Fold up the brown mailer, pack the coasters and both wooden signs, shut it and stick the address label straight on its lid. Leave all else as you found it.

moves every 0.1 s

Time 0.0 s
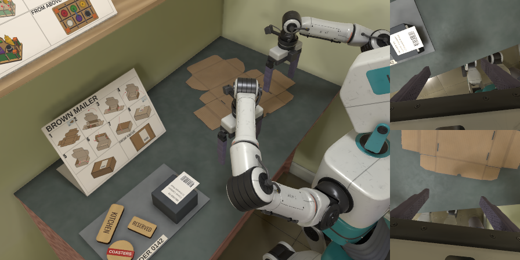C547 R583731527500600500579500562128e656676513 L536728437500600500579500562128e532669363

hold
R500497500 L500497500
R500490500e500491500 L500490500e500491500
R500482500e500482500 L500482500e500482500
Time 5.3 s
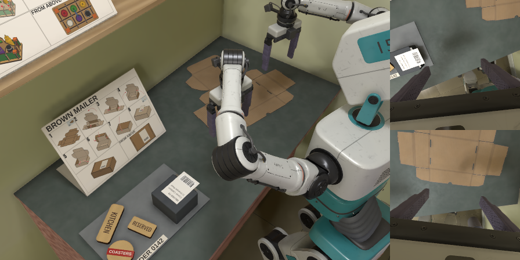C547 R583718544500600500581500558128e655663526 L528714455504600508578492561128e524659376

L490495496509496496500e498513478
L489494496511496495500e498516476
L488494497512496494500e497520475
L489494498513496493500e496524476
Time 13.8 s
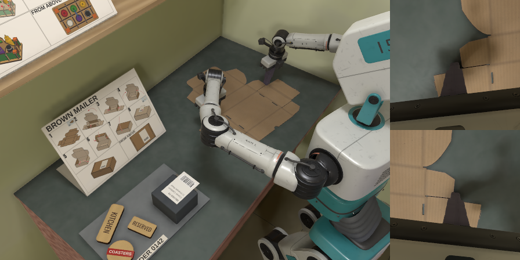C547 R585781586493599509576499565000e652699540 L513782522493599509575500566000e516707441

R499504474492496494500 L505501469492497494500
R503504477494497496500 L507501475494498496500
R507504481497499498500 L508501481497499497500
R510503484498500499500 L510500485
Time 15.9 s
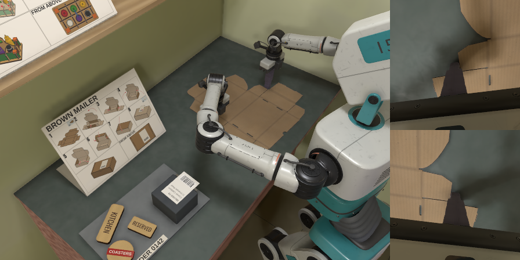C547 R587782581500600500569500573000e647701539 L520782510500600500569500573000e512707436

R506501485500503500500 L502501493500503500500
R507501485500503500500 L500501492499503500500
R507501485500503500500e513488503 L499501492499503500500
R507501485499503500500 L500501492500502500500
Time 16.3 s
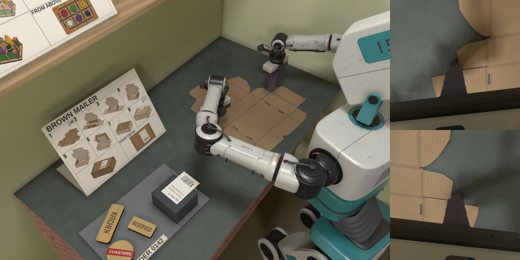C547 R589782575500600501572500570000e654697541 L520782508500600500572500569000e511707433

R507501486 L503501491
R507501489 L506501492
R505501494 L505501495
hold
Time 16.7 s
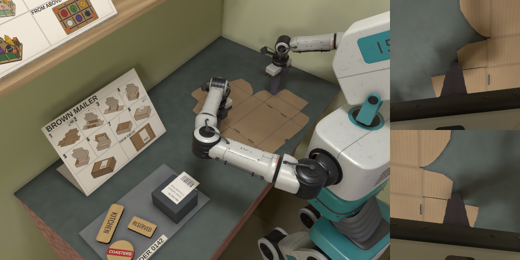C547 R592782570500600500573500569000e658694542 L522782505499600501573500569000e510707430

hold
hold
R501498505 L496500501
R503493508500500500529 L490499503500501499510
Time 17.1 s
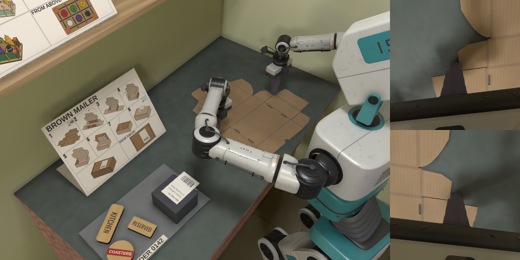C547 R593782572500600500573500569000e658694542 L521782505500600500573500569000e510707431

R501484507 L487497505500501500509
R500478501500500500540 L488497504500500500517
R496484484500500500540 L492498501
R491495467500500500540 L495499498500500500525
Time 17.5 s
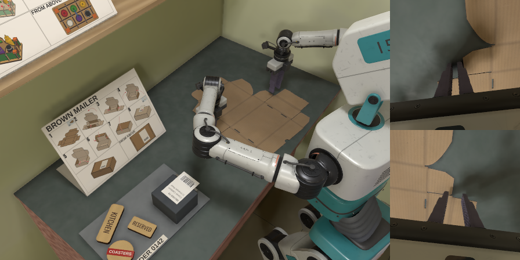C547 R592775570500600500573500569033e660691541 L517781506500600500573500568013e510707431

R489499460500500500540 L496500497
R489500459500500500540 L496500497500500501505
R489499460500500500540 L496500497
R489500460500500500536e491488494 L496500497500500500500
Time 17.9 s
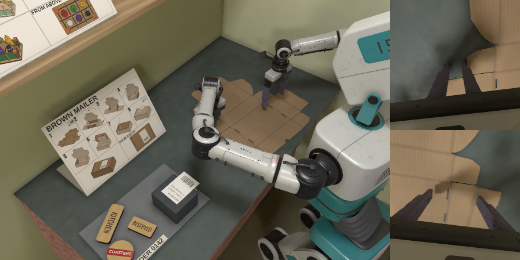C547 R588775552500600501573500569112e659687540 L515781504500600500573500568030e509707430

R489500459
R490502461 L499500499
R492511469499500500500 L500500500
R495521479 L501501501
